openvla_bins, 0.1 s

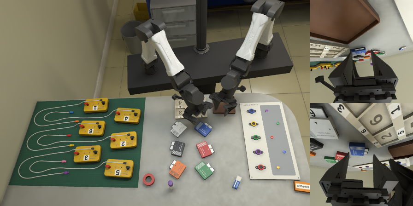R 208 74 1215, 52 74 44, 72 -65 24, 66. L 321 41 1215, -34 85 41, 67 52 -53, 52. Camera 1946, -15 -52 -84

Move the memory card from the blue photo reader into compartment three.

128 130 129 128 126 127 224 128 128 128 128 128 128 177
